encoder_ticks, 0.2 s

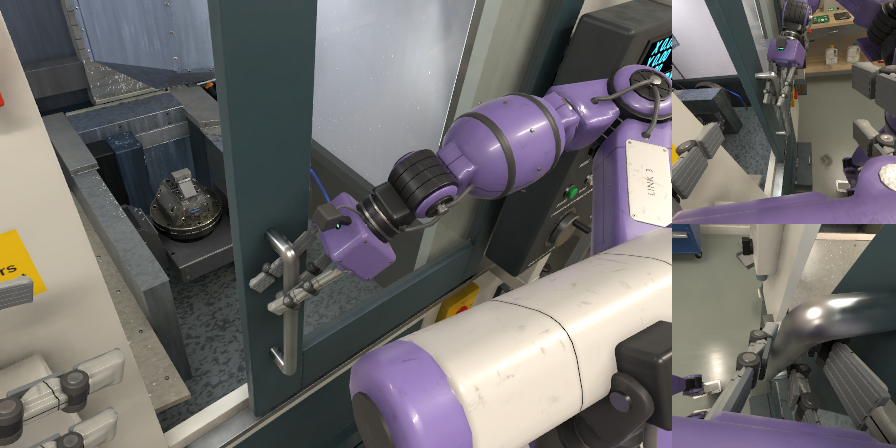R joints 116 81 -87 140 -88 33 21, 402 28 178, 27 69 -67, 94 -35 2, 20. L joints 38 66 44 111 -42 99 -13, 323 269 375, 15 -92 -36, -98 -18 4, 128. Torso joints 529. Camera 44 257 692, 56 -50 -66, -62 -78 7
3371,2966,1057,3638,1051,2420,2287,20,2480,2803,2549,3314,1575,3171,1900,128,529

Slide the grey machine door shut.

3404,2842,1051,3607,936,2418,2456,12,2481,2805,2554,3310,1577,3174,1899,128,527
